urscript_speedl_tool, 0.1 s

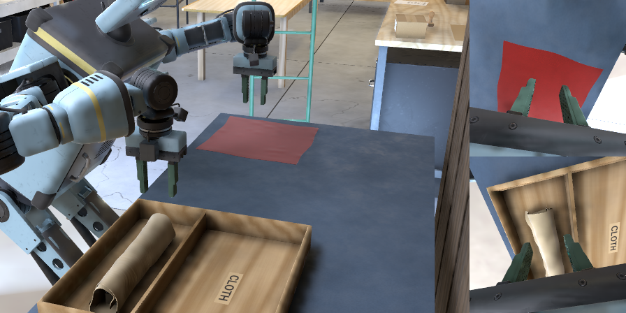R -148 552 1095, 0 100 -1, 96 -1 -28, 51. L 60 530 1604, 1 100 0, -95 1 30, 39. Base. Camera 1497, 0 40 92, 100 -1 0

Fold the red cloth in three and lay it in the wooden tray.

speedl(in_tool([0.303, 0.037, -0.031, 0.00, 0.00, 0.00]), a=5) # right
rq_move(142) # right
speedl(in_tool([0.002, 0.026, -0.001, 0.00, 0.00, 0.00]), a=5) # left
rq_move(165) # left
set_base([0.000, 0.000, 0.00])
